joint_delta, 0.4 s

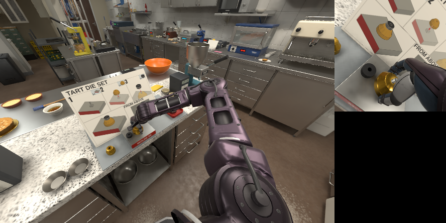R joints 96 58 -115 112 49 -53 72, 522 -218 55, 0 0 -100, 100 -1 0, 52, tips 12 7 105, 20 72 105, 4 72 105, -8 36 47, -18 35 43. Torso joints 683. Base. Head -43 41. Camera 113 -60 533, 56 -51 -65, -68 -74 0

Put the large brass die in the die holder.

R501500500502501498500526t501488498i500513500m500512500r500499503l500499502 B500500500
